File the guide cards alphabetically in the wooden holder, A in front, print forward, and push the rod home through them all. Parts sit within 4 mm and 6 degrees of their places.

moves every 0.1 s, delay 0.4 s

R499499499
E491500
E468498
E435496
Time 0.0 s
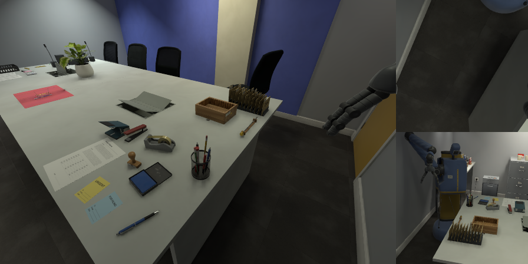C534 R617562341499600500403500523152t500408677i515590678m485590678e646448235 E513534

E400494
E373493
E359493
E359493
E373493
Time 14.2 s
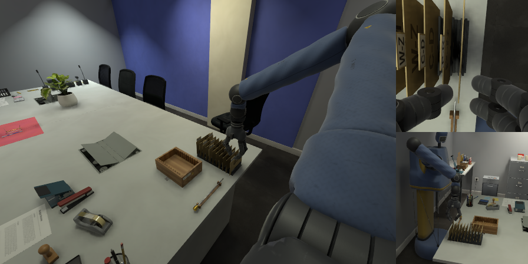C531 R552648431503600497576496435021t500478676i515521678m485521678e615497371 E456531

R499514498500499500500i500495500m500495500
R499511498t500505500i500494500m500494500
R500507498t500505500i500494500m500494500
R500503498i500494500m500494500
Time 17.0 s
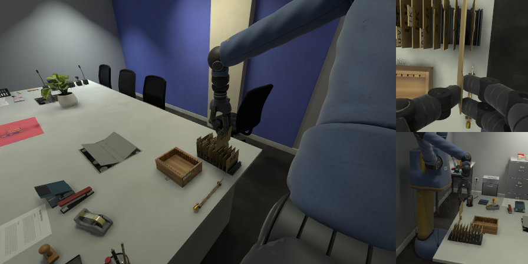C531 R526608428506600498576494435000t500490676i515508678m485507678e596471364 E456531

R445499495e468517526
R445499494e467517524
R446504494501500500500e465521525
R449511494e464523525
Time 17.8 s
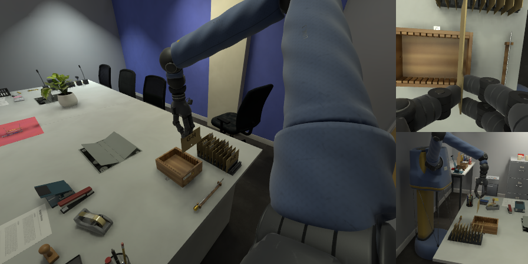C531 R481608424508600499576493435000t500490676i515508678m485507678e564475380 E456531

R501533499
R501521498
R500509498
hold
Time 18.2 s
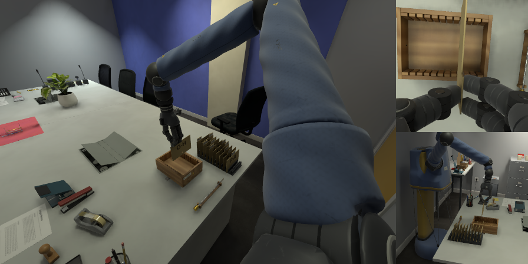C531 R469626423509600500576493435000t500490676i515508678m485507678e552486390 E456531

hold
hold
hold
hold
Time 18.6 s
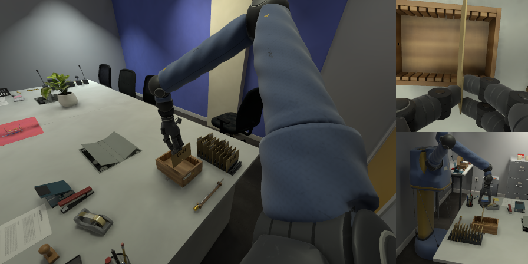C531 R469634423508600500576494435000t500490676i515508678m485507678e551489391 E456531

R501498499
hold
hold
hold
R500502497500500499500
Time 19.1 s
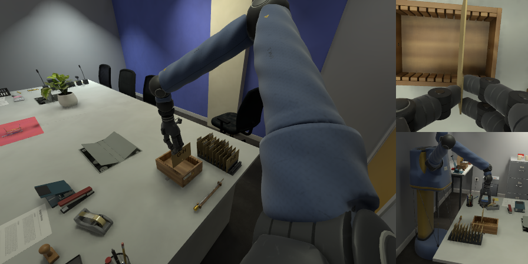C531 R469634423508600500576494435000t500490676i515508678m485507678e551489391 E456531

R500506496
R500508496500500499500
R499507497
R500507498
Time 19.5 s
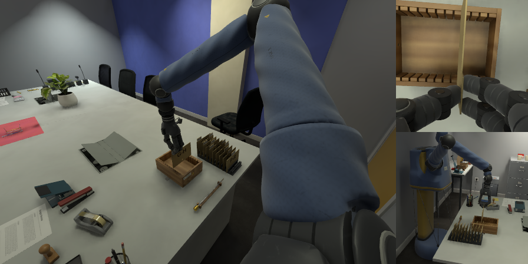C531 R470634423508600500576494435000t500490676i515508678m485507678e551489391 E456531

R501508499499500501500
R502511501498500502500
R503514502498500503500
R503515502498500502500
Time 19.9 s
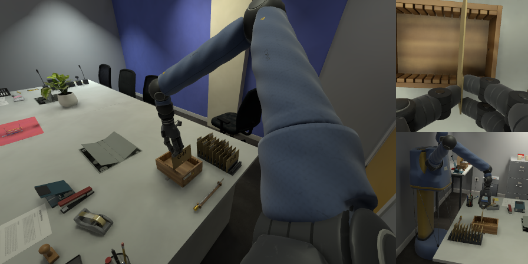C531 R470638422509600500576493435000t500490676i515508678m485507678e549491392 E456531

R502515500e501516508
R500512499
R500508498
R500503498
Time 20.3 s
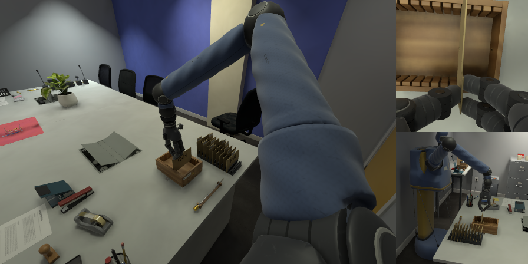C531 R470643423507600497576493435000t500490676i515508678m485507678e551494394 E456531

hold
hold
R500498499t500521489i500483492m500483492
R500497499t500507497i500494498m500494498
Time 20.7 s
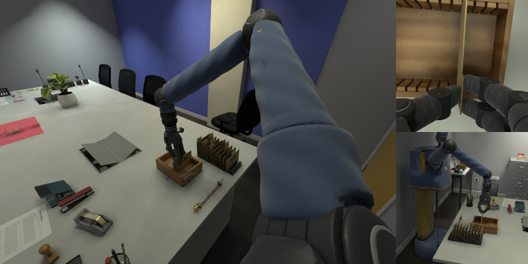C531 R471648423506600496576493435000t500490676i515508678m485507678e550498396 E456531

R500493499t500499500i500501500m500501500
R500489499t500498500i500502500m500502500
R501480499500500501500t500497500i500503500m500503500
R504473499t500497499i500504499m500504499
R520472503t500490500i500511500m500511500
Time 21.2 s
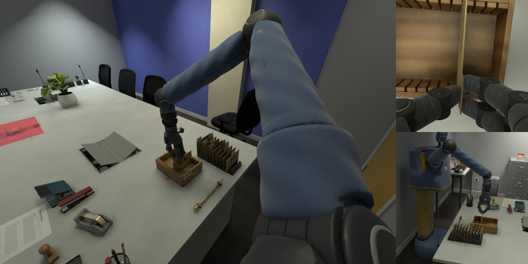C531 R471648423506600496576493435000t500489676i515508678m485508678e551498396 E456531

R539478507501500500500t500492500i500510500m500510500
R551487510501500501500e550505493
R554494511i500503500e552511493
R554499511
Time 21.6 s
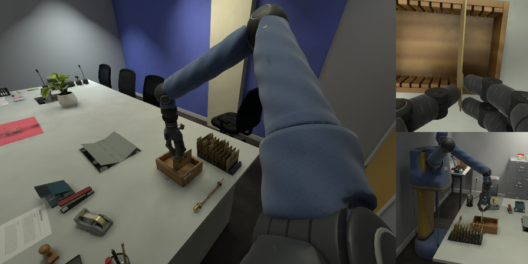C531 R472640424505600496576494435004t500485676i515512678m485511678e557493393 E456531

R553498512501500500500t500500501
R553497511
R554498510501500500500
R554498510501500500500
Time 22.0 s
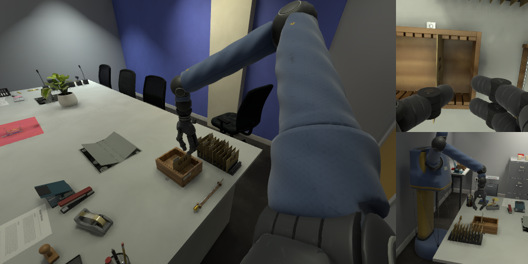C531 R492636429503600497576495435020t500478676i515521678m485520678e579496389 E456531

R554498511501500500500
R552498511501500500500
R551498511
R550498510501500500500e527503483
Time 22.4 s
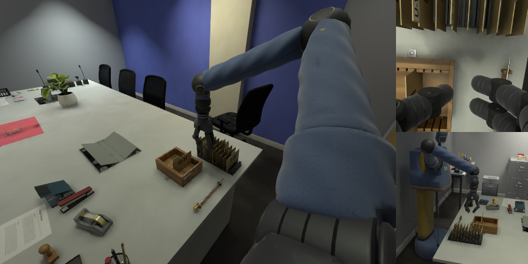C531 R514636434502600498576497435020t500478677i515521678m485521678e599501383 E456531

R551498510e522495482
R550504510e520499485
R546515509501500500500e519510490
R532522506
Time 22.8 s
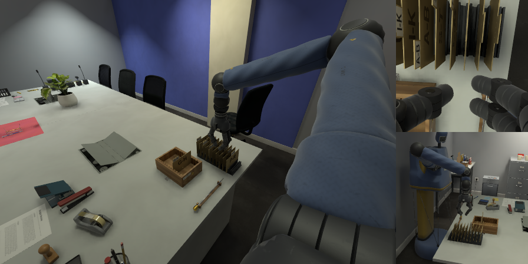C531 R535636439500600498576499436020t500478677i515521678m485521678e615506376 E456531

R515522503
R502514500501500499500
R499505498
hold
